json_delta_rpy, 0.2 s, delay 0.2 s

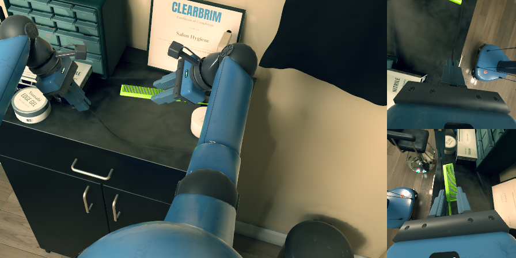R 692 -13 175, 4 73 -68, 95 19 26, 26. L 649 165 113, 8 -47 -88, -99 -12 -3, 2. Camera 14 -237 935, 61 12 -78, 28 -96 6

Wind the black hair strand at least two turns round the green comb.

{"right": {"position": {"x": 0.1, "y": 0.1, "z": 0.0}, "grip": 0.00}, "left": {"position": {"x": -9.0, "y": -24.5, "z": 27.4}, "rotation": {"roll": -10.4, "pitch": -1.9, "yaw": 4.6}, "grip": 0.06}}
